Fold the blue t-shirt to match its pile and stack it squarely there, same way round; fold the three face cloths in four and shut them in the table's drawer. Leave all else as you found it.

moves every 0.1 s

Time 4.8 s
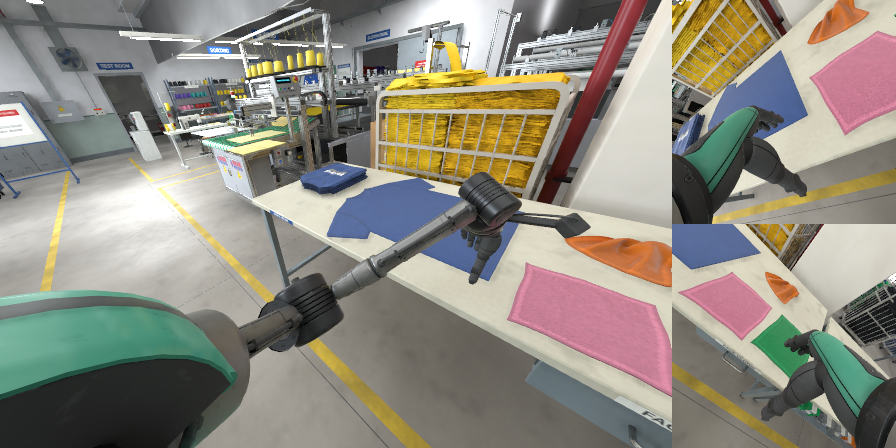C532 R633571252500600500561500579096t515488623i521606624m504606625r487607622l472604602e600533151 L571588344500600501439500421096t515512623i521394624m504394625r487393622l472396602e481580313 E537526

B514570486
B514572486
B515573485
B514573485
B514572485
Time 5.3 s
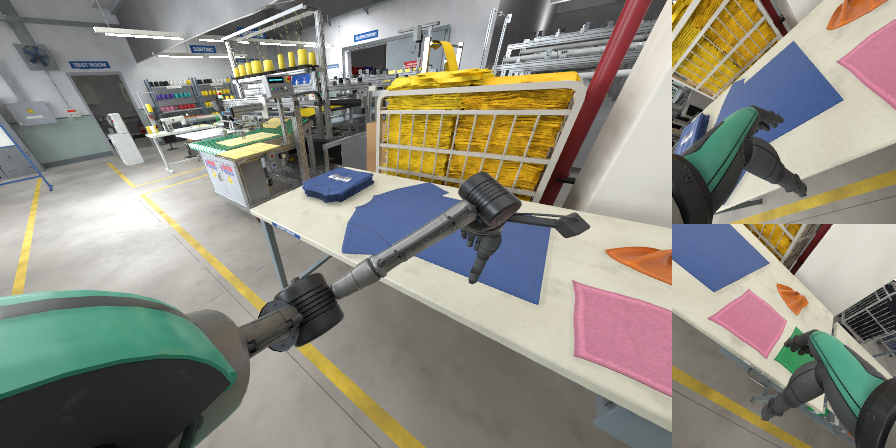C532 R633571252500600500561500579096t515488623i521606624m504606625r487607622l472604602e601533150 L571588344500600500439500421096t515512623i521394624m504394625r487393622l472396602e481580313 E537526

B513570486
B513568487
B512564488
B512558488
B510552489
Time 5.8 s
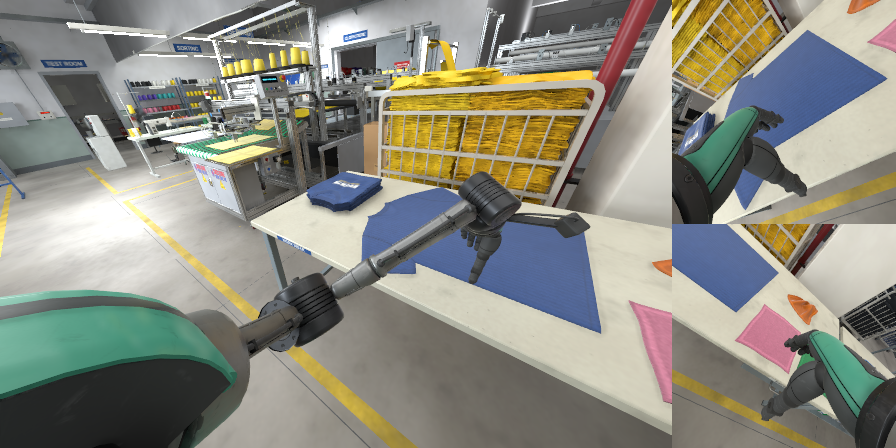C532 R634571252500600499561500579096t515488623i521606624m504606625r487607622l472604602e601533150 L571588344500600500439500421096t515512623i521394624m504394625r487393622l472396602e482580312 E537526

B509545491
B507538492
B506529494
B504521496
B502512498
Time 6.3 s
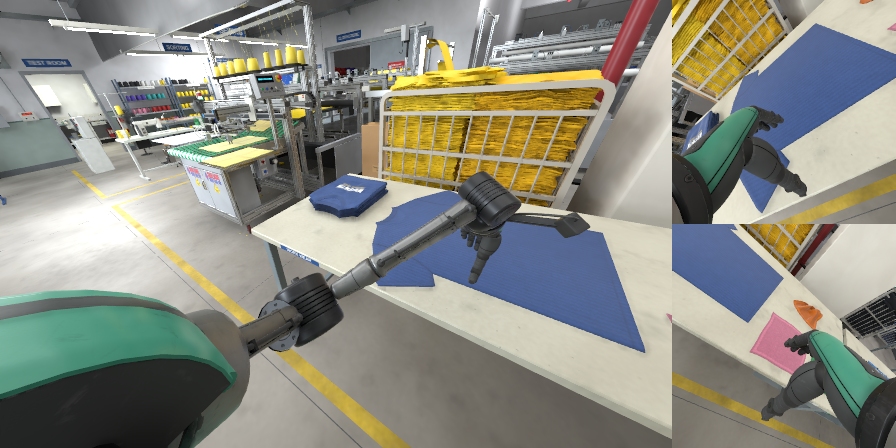C532 R634571252500600499561500579096t515488623i521606624m504606625r487607622l472604602e601533150 L571588344500600500439500421096t515512623i521394624m504394625r487393622l472396602e482580312 E537526

hold
hold
hold
hold
hold
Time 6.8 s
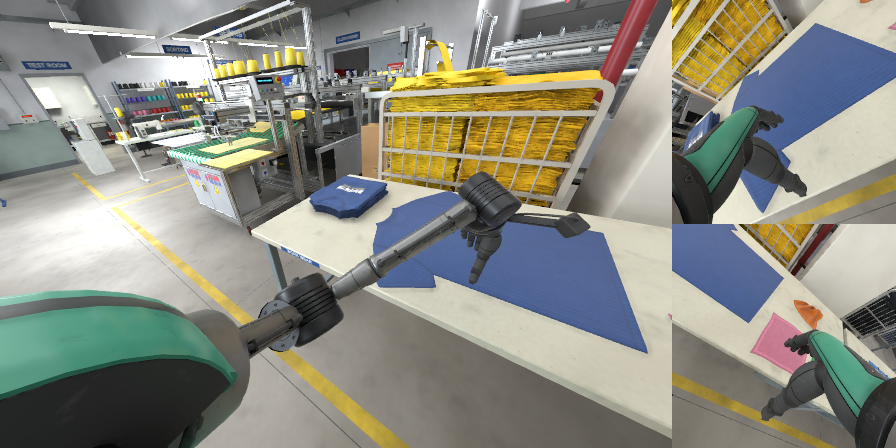C532 R633571252500600500561500579096t515488623i521606624m504606625r487607622l472604602e600533151 L571588344500600500439500421096t515512623i521394624m504394625r487393622l472396602e481580313 E537526

E499500
E485508
E459525
E428543
E409555
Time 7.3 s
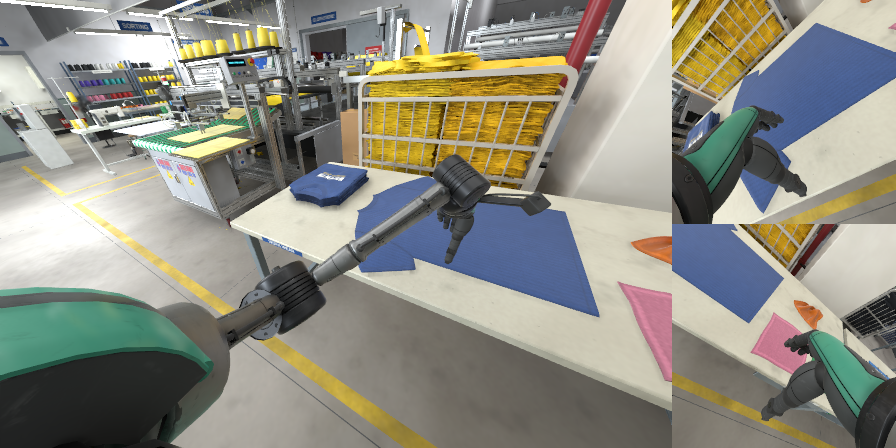C537 R629569269500600500551500586096t515488623i521606624m504606625r487607622l472604602e609531164 L556586353500600500449500414096t515512623i521394624m504394625r487393622l472396602e471578311 E530530

E411553
E436539
hold
hold
hold
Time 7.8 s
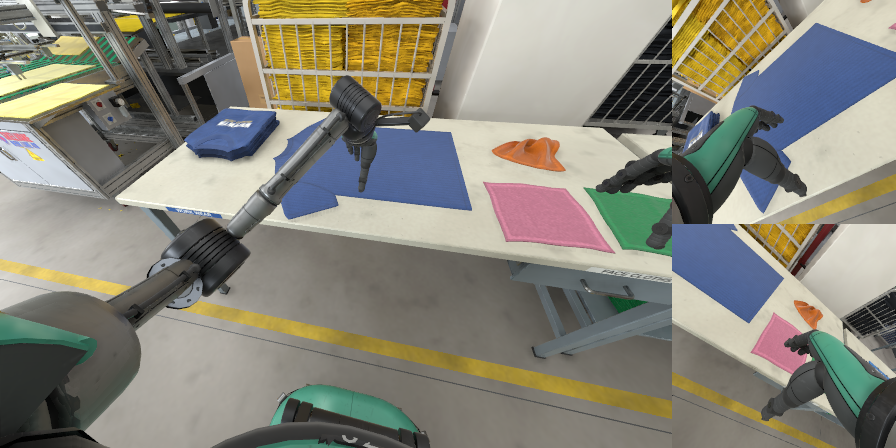C549 R610565310500600500521500598096t515488623i521606624m504606625r487607622l472604602e624527204 L514582366500600500478500402096t515512623i521394624m504394625r487393622l472396602e446574300 E512541

hold
hold
hold
R498500505t500501501i500499501m500498500r500498500l500499501 L496500500t500499500i500501500m500502500r500502500l500501501
R497501511t500507501i500493501m500493500r500493500l500495503 L492500500t500493501i500507501m500507500r500507500l500505503
R496504519t500511501i500488501m500488500r500488500l500492504 L486501501t500489501i500512501m500512500r500512500l500508504
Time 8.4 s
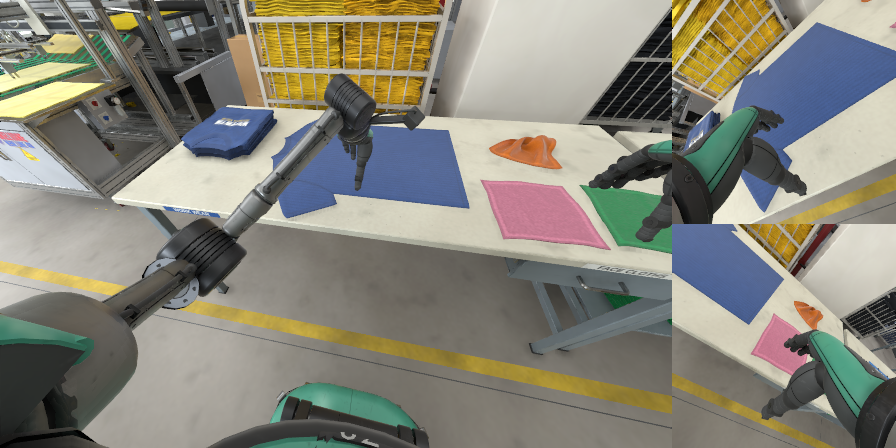C549 R609565313500600500521500598096t515490624i521603625m504604625r488604622l472603603e625533208 L512582367500600501479501402096t515510624i521397625m504396625r488396622l472397603e445574300 E512541

R495506525t500514501i500487501m500488500r500488500l501492504 L482501501t500486501i500514501m500512500r500512500l500508504
R492508531t500506500i500495500m500490500r500495500l501492504 L477502501t500494500i500505500m500510500r500505500l501508504
R490509534t500505500i500496500m500495500r500495500l500499501 L474502501t500495500i500504500m500505500r500505500l500502501
R488510535t500504500i500499500m500499500l500497501 L472504501t500496500m500501500l500504501
R489512535t500510500i500495500m500499500 L472505500t500490500i500505500m500501500
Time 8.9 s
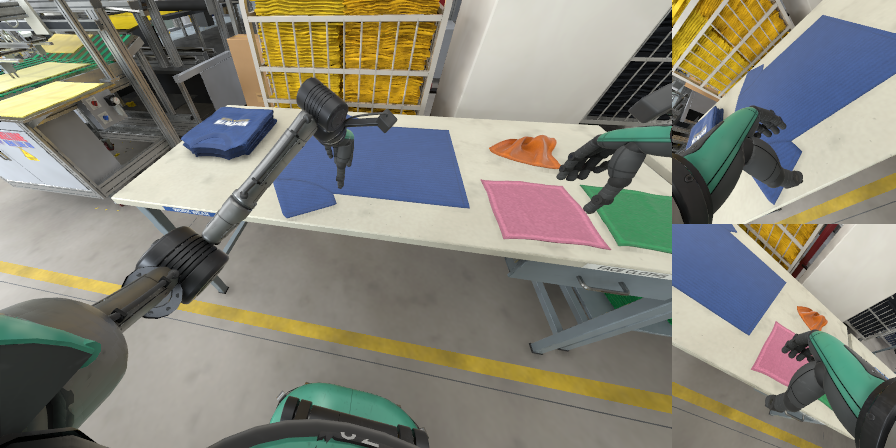C549 R605569328500600499521501598072t515503624i521591626m504591625r488591622l472594608e621554230 L501583367500600501479501402072t515497624i521410625m504410625r488408622l472407608e436577297 E512541

R490514534t500502500i500501500 L473506500t500498500i500501500
R491516534t500498500i500499500 L474507500499499500500t500502500r500501500
R490518533 L474509500
R490519532 L473509500
R490520531 L473510500
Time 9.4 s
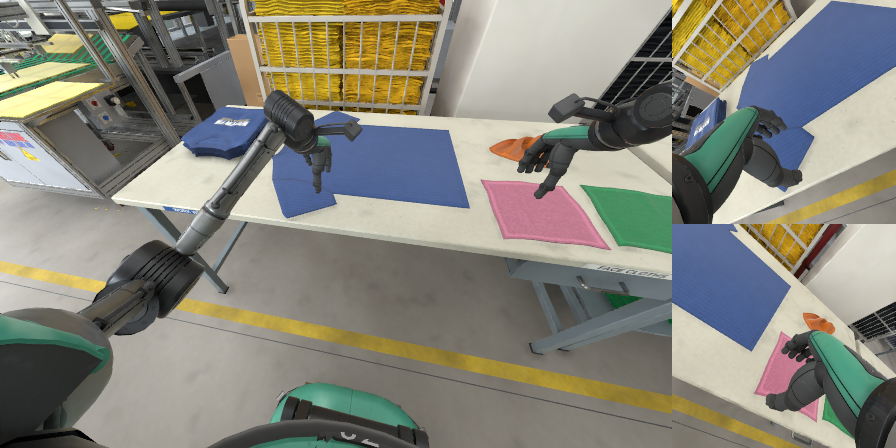C549 R600578346500600499521501598070t515504624i521589626m504590625r488590622l473589609e613561246 L487588367500600500480500402070t515496624i521411626m504410625r488410622l473412610e426580293 E512541

R490521530 L473510500
R490523529 L474512499
R491524528 L474513499
R491526526 L475516499
R491528524501500500500 L476519498
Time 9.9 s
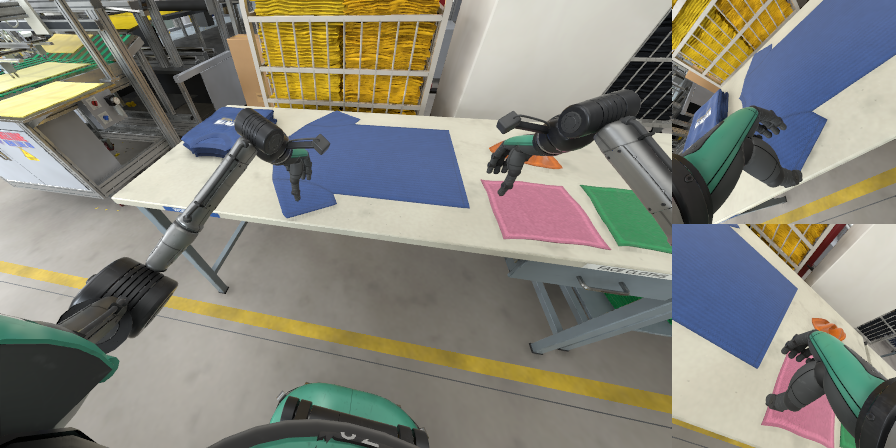C549 R596590361500600499521501598070t515504624i521589626m504590625r488590622l473589609e604564257 L474594367500600500480500402070t515496624i521411625m504410625r488410622l473412610e416582286 E512541

R492531522 L478522498
R492532520 L480524498
R493530517 L482523498
R494527513 L485521498
R497520509 L489516498e490500491
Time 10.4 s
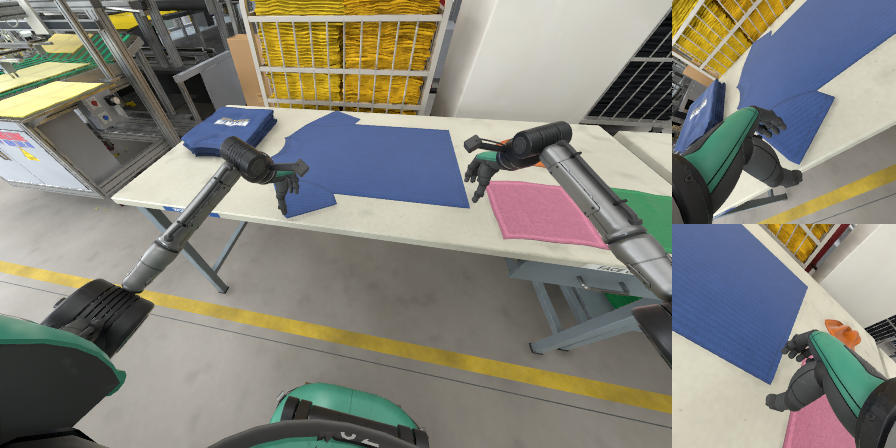C549 R592605371500600500520500598070t515504624i521589626m504590625r488590622l473589609e596567263 L464606366500600500479500402070t515496624i521411625m504410625r488410622l473412610e409584279 E512541

R498514506 L492511499
R499507503 L496506499
hold
hold
L500499500
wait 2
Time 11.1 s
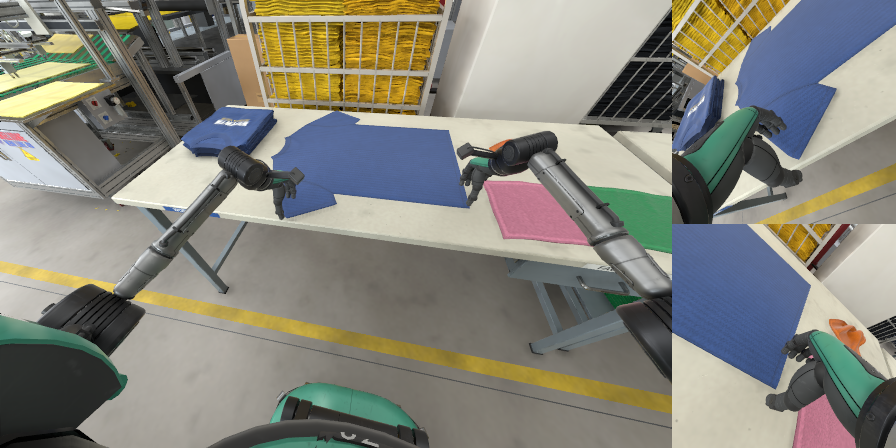C549 R591609372500600500520500598070t515504624i521589626m504590625r488590622l473589609e594568264 L462609366500600500480500402070t515496624i521411625m504410625r488410622l473412610e407584277 E512541

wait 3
R500501499 L500501500
R500502499 L500502500
R500505500 L500505501
R500507500 L500508501
R500509500 L500509501
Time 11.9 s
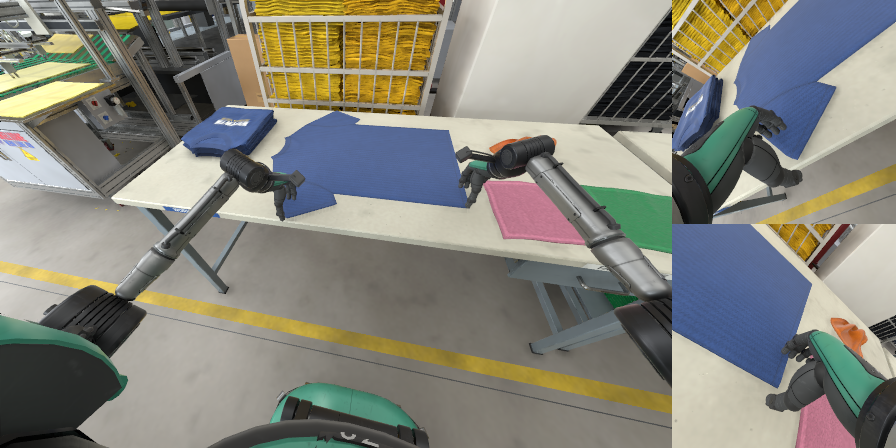C549 R591611372500600500520500598070t515504624i521589626m504590625r488590622l473589609e594569264 L462611367500600500480500402070t515496624i521411625m504410625r488410622l473412610e408585277 E512541

R500509500500500501500 L500509501
R500509500 L500508501
R500508500 L500508501
R500506500 L500506501
R500504500 L501504501
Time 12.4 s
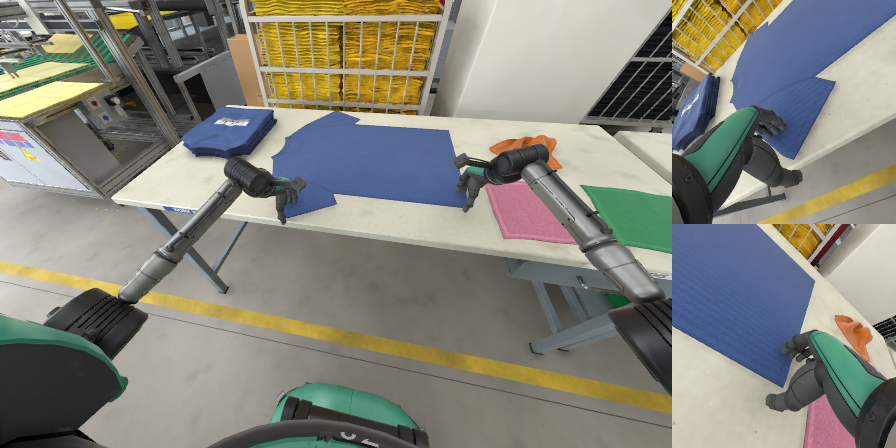C549 R591615372500600500520500598070t515504624i521589626m504590625r488590622l473589609e593570264 L462615367500600500480500402070t515496624i521411625m504410625r488410622l473412610e408585276 E512541

L501502500
hold
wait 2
R500501500 L499500500
R500502500 L499502500
R500503499 L500503500
